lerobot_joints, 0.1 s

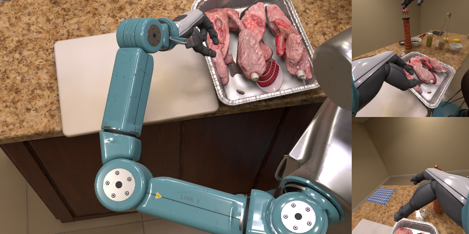R joints 40 126 -2 140 -103 41 -47, 440 -297 352, 64 55 -54, 68 -73 5, 96, tips 15 -12 123, 21 106 124, 4 106 125. L joints 91 26 -69 93 115 -68 11, 420 -27 178, -55 -25 -80, -41 91 0, 8, tips 15 -31 124, 15 -63 126, 6 -44 74. Torso joints 283. Camera 105 535 1137, 26 -35 -90, -80 -60 0
{"right_j1.pos": 40.1, "right_j2.pos": 125.7, "right_j3.pos": -2.5, "right_j4.pos": 139.8, "right_j5.pos": -103.0, "right_j6.pos": 41.2, "right_j7.pos": -46.8, "right_grip.pos": 100, "right_thumb_x.pos": 15.0, "right_thumb_y.pos": -12.0, "right_thumb_z.pos": 123.1, "right_index_x.pos": 21.2, "right_index_y.pos": 105.6, "right_index_z.pos": 124.3, "right_middle_x.pos": 4.0, "right_middle_y.pos": 106.3, "right_middle_z.pos": 125.3, "left_j1.pos": 90.6, "left_j2.pos": 26.0, "left_j3.pos": -68.9, "left_j4.pos": 92.7, "left_j5.pos": 115.5, "left_j6.pos": -68.4, "left_j7.pos": 10.5, "left_grip.pos": 8, "left_thumb_x.pos": 15.0, "left_thumb_y.pos": -30.7, "left_thumb_z.pos": 124.0, "left_index_x.pos": 15.2, "left_index_y.pos": -63.1, "left_index_z.pos": 125.7, "left_middle_x.pos": 6.4, "left_middle_y.pos": -43.7, "left_middle_z.pos": 74.2, "t1.pos": 282.7}

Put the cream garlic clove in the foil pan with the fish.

{"done": true}
